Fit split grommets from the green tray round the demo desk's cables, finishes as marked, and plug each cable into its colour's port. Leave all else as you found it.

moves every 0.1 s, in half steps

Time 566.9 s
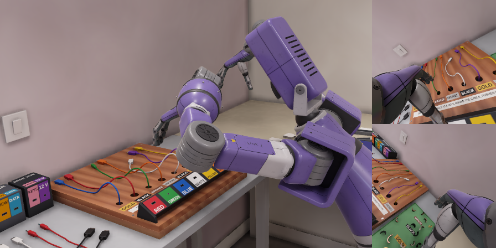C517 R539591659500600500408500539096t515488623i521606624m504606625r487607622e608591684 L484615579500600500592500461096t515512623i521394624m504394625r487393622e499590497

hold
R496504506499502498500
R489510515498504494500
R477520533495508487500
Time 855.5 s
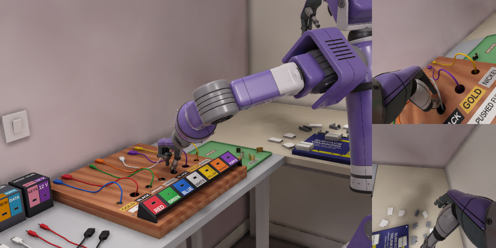C517 R630553733508588453480547586096t515488623i521606624m504606625r487607622e651528670 L477646610486597519558524422005t515468624i515439625m507457574r490460566e510570517

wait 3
L500502500
hold
L500506500
L500508500
L500508500
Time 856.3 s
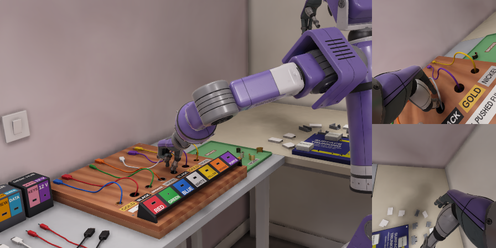C517 R630553733508588453480547586096t515488623i521606624m504606625r487607622e651528670 L477647610486597519558524422005t515467624i515439625m507457574r490460566e510570517

L500510500
L500514500t501496499i501505499m500500499r500500499
L498516501t501492498i502509497m500500497r500500497
L498518501t501492498i501509497
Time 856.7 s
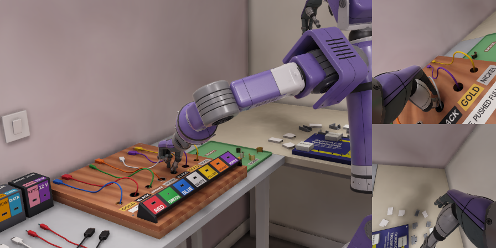C517 R630553732508588453480547586096t515488623i521606624m504606625r487607622e651528670 L477648610486597519558524422000t515464623i517446623m507456572r490460564e510570517

L497520503m500500497r500500497
L495520504t501495499i500501500m500500497r500500497
L493520505m500500497
Lt502497500i500498501m500500497r500500497
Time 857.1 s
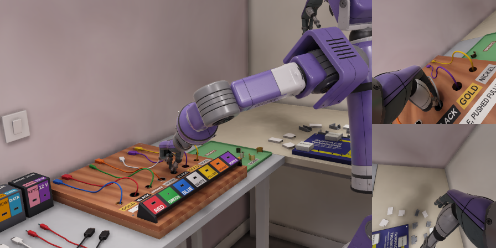C517 R630553732508588453480547586096t515488623i521606624m504606625r487607622e651528670 L478648610486597519558524422000t514462622i517448623m507456569r490460560e510570517

L495504504t502498500i500498501m500500497
L493504505t501499500i499497501m500500497r500499498
R496500502 Li499499501m500499498r500498499
Lt501497500r500498500
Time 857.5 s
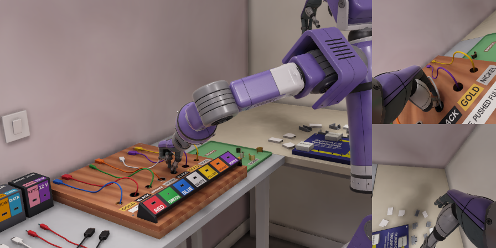C517 R630553733508588453480547586096t515488623i521606624m504606625r487607622e651528670 L477647610486597519558524422000t514465623i516446624m507456565r490459558e510570517

hold
Lt501496500m500500501
L495506504t501497500r500500501
L495498504i500499500m500501502r500501502
L495486504500500500500t501498500m500501503r500501502
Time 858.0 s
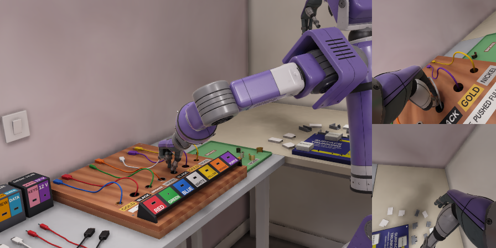C517 R630553733508588453480547586096t515488623i521606624m504606625r487607622e652528671 L477647610486597519558524422000t514465624i516446624m507456566r490458559e510570517

L495454504494500496500i500498501m500501503r500501502
L502426506488500492500t500504500i499494501m499500506r500501506
L526414522481502486500
L537434528481502486500m500500503
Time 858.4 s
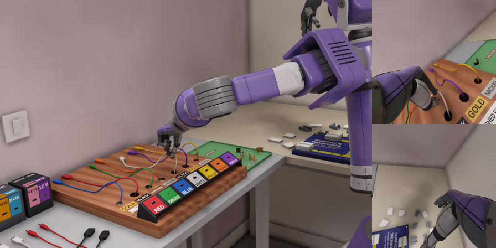C517 R630553733508588453480547586096t515488623i521606624m504606625r487607622e652528670 L480631613493599509559512420003t515467624i516440625m506456573r490460566e509566518

L525470518490502491500m500500502
Lm500500501
hold
L503500501500500500500
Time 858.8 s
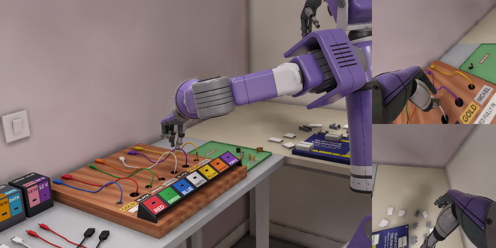C517 R630553733508588453480547586096t515488623i521606624m504606625r487607622e652528671 L482630614495600507559508420004t515467624i516439625m506457574r490460566e509566518

L544492527497502497500
L593484563493504494500
L617486579491504495500
L615494578494502496500
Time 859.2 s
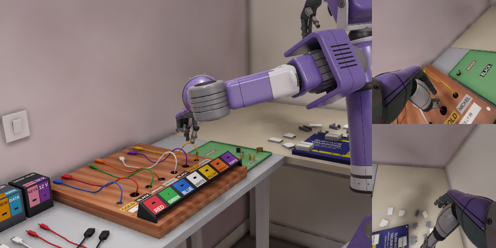C517 R630553733508588453480547586096t515488623i521606624m504606625r487607622e652528670 L498627624498600503558503418004t515467624i516439625m506457574r490460566e507571528

L614498576497502497500e488540598
L611500575497504497500e496536606
L611502575497504497500e505538612
L609504574497504497500e515538615
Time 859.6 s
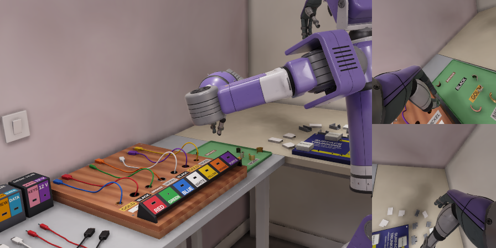C517 R630552733508588454480547586096t515488623i521606624m504606625r487607622e652528670 L523627641500600500556500417004t515467624i516439625m506457574r490460566e506580550

L602516568e523536609
L591526562497502499500
L578538552497502499500
L568546545
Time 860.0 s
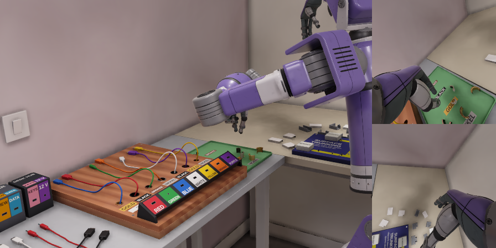C517 R630553733508588453480547586096t515488623i521606624m504606625r487607622e652528671 L543632654501600497555497416004t515467624i516439625m506457574r490460566e512588572

L563548543499500498500
L560550540
L556548537499502498500e540524549
L551544533
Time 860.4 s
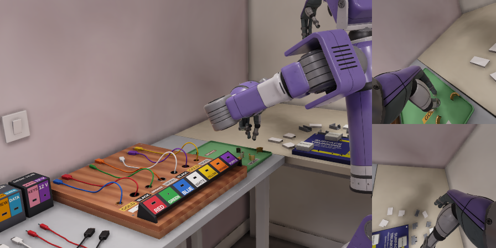C517 R630553733508588453480547586096t515488623i521606624m504606625r487607622e652528671 L556643663503600496554495416004t515467624i516439625m506457574r490460566e521595584

L539532527
L527522517499500498500
L512508508
L503504501500500500500
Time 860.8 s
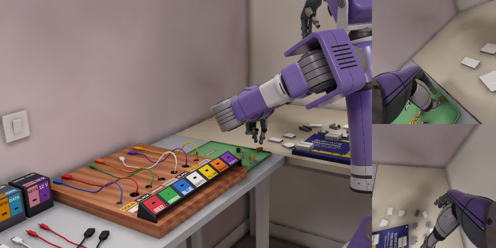C517 R630553733508588453480547586096t515488623i521606624m504606625r487607622e652528671 L562648667503600496554495416004t515467624i516439625m506457574r490460566e526598589

L500500500
hold
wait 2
L500504500
L500510500
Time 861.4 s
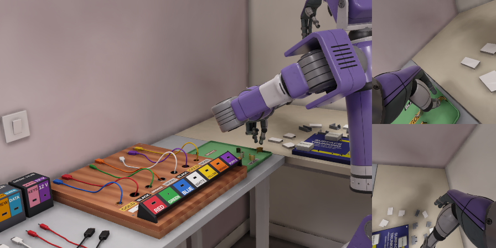C517 R630553733508588453480547586096t515488623i521606624m504606625r487607622e652528671 L562648667503600496554495416004t515467624i516439625m506457574r490460566e527598589

L500518500
L500524500
L500526500
L498522501
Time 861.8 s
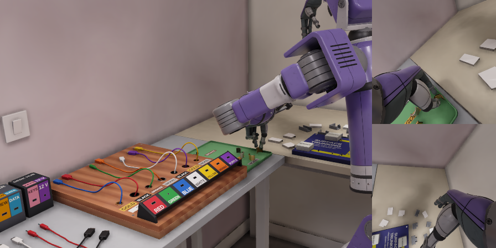C517 R630553733508588453480547586096t515488623i521606624m504606625r487607622e652528671 L563653667503600496554495416004t515467624i516439625m506457574r490460566e528600588

L498516501
L500510500
hold
L500502500
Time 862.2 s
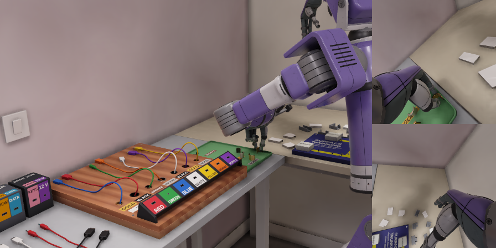C517 R630553733508588453480547586096t515488623i521606624m504606625r487607622e652528671 L562655667503600496554495416004t515467624i516439625m506457574r490460566e528601588

hold
hold
Lt500498500i500502500
L499498503t500496500i500504500
L497498503i500504500
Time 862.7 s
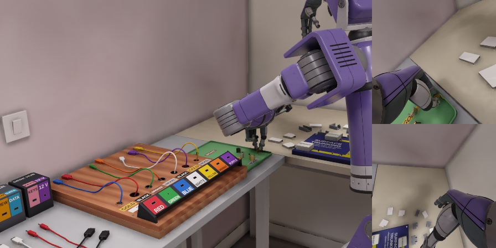C517 R630553733508588453480547586096t515488623i521606624m504606625r487607622e652528671 L562655667503600496554495416000t515465624i516442625m506457574r490460566e528601588

L497500503t500496500i500505500
Lt500496500i501505500
Li501505500
Lt500499500
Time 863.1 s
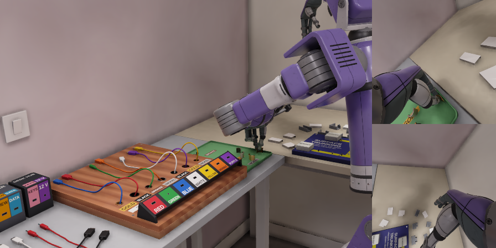C517 R630553733508588453480547586096t515488623i521606624m504606625r487607622e652528671 L562655668503600496554495416000t515462624i517446626m506457574r490460566e528601588

Lt501496499i501505498m500500499r500500499
Lt501495498i501505497m500500497r500500497
L501500502t501492498i501506498
L501494502m500500497r500500497
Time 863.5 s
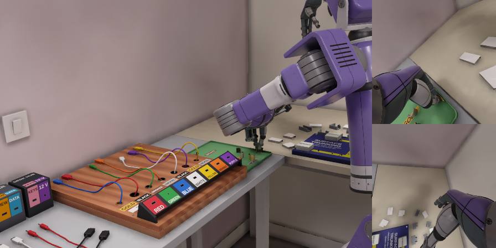C517 R630553733508588453480547586096t515488623i521606624m504606625r487607622e652528671 L562655668503600496554495416000t515460624i517447626m506456572r490460563e528601588

L500488500t501494498m500500497r500500497
L499478498m500500497r500500497e493486505
L494466496e488480503
L472446484500498500500m500500497r500499498e472472485
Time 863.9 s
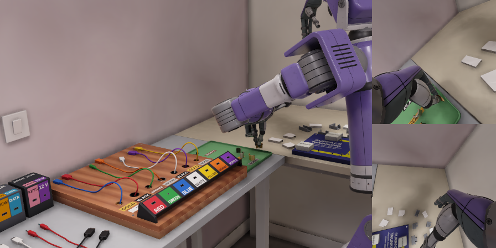C517 R630553733508588453480547586096t515488623i521606624m504606625r487607622e652528670 L561649667503600496554495416000t515461624i517447626m506456568r490460560e527598588

L447430466e455464464
L426424451498496501500e443458446
L413426441497494499500e442454433
L402432436499490498500e445454419
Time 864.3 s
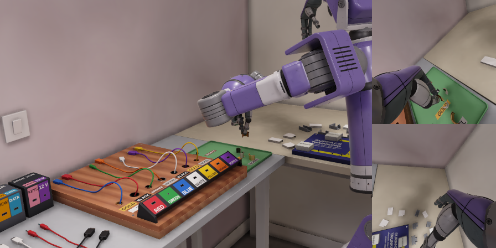C517 R630553733508588453480547586096t515488623i521606624m504606625r487607622e652528671 L544633656503600496557495418000t515461624i517447626m506456566r490459559e515590577

L399450434497488499500e454458411
L391470430497484499500e463464405
L388486427497482499500e472468401
L389498425497480499500e480472404
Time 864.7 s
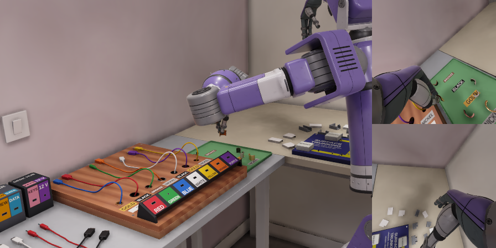C517 R630553733508588453480547586096t515488623i521606624m504606625r487607622e652528671 L521627641505600495567493426000t515461624i517447626m506456566r490459559e507582557

L387498425497480499500e488470408
L385500426497478499500e495470414
L388498427497478499500e500468422
L398502432497480499500e503472434
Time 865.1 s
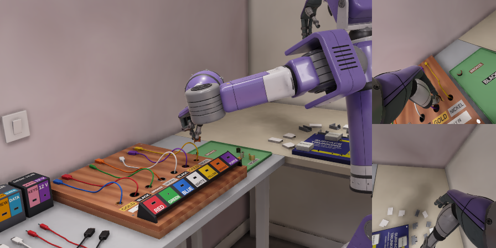C517 R630553733508588453480547586096t515488623i521606624m504606625r487607622e652528670 L496627625507600494578491437000t515461624i517447626m506456566r490459559e505575538

L405502438497482499500
L432502455499488498500
L459498474500492500500
L482500488
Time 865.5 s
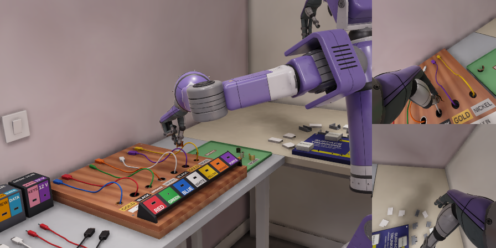C517 R630553733508588453480547586096t515488623i521606624m504606625r487607622e652528670 L483627616508599494582490444000t515461624i517447626m506456566r490459559e506571530

L495500498
hold
hold
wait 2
L501500502t502495499
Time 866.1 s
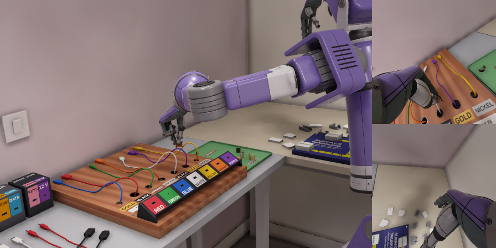C517 R630553733508588453480547586096t515488623i521606624m504606625r487607622e652528670 L483627616508600494582490444000t515461624i517447626m506456566r490459559e506571530

hold
L501500502
hold
hold
hold
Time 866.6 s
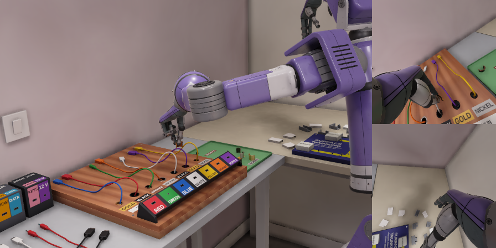C517 R630553733508588453480547586096t515488623i521606624m504606625r487607622e652528670 L483627617508600494582490444000t516461624i517447626m506456566r490459559e506571530

L498506501498500496500
L497514503498500494500
L493526505496500491500
L492540506494500490500
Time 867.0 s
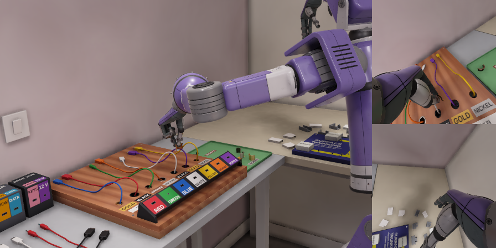C517 R630553733508588453480547586096t515488623i521606624m504606625r487607622e652528670 L483630617512599493582486445000t516461624i517447626m506456566r490459559e506573532

L493552505494500492500
L499556503
L505554502501500497500
L509544505504500498500
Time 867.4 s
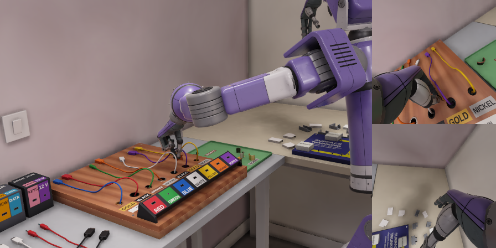C517 R630553733508588453480547586096t515488623i521606624m504606625r487607622e652528671 L482642618517598490581481445000t516461624i517447626m506456566r490459559e506577535

L514528507506500498500
L517512510507500497500t500494498i501506498
L517502510505500496500
L514502507505500496500
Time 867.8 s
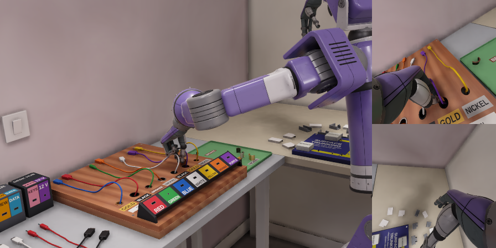C517 R630553733508588453480547586096t515488623i521606624m504606625r487607622e652528670 L486646620519598494581481444000t515461624i517447626m506456566r490459559e506579535

L509502505
L505500502
hold
hold
